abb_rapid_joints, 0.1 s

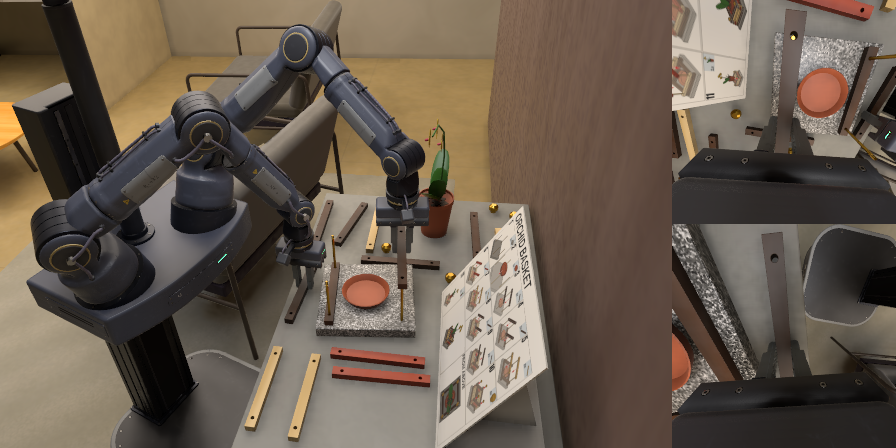R joints -54 75 -5 89 -13 33 139, 327 170 16, 0 0 -100, -96 -26 0, 19. L joints 7 44 7 82 -29 57 -50, 550 249 151, 0 -1 -100, -90 -44 0, 19. Torso joints 573. Base. Camera 955 -640 937, -44 68 -59, 86 50 -6
T_ROB_R: MoveAbsJ [-54.4,74.8,-5.5,89.1,-13.0,32.7,138.9], vmax, fine, tool0;
T_ROB_R: g_MoveTo 18.9;
T_ROB_L: MoveAbsJ [7.4,44.2,6.6,81.5,-29.4,57.1,-49.9], vmax, fine, tool0;
T_ROB_L: g_MoveTo 18.9;
Set_torso [572.9];
Set_base [0.0,0.0,0.0];

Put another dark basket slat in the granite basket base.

T_ROB_R: MoveAbsJ [-54.7,73.2,-5.4,89.7,-12.8,33.7,138.7], vmax, fine, tool0;
T_ROB_R: g_MoveTo 0.0;
T_ROB_L: MoveAbsJ [8.4,48.2,5.5,82.1,-30.6,52.4,-49.2], vmax, fine, tool0;
T_ROB_L: g_MoveTo 0.5;
Set_base [0.0,0.1,0.0];
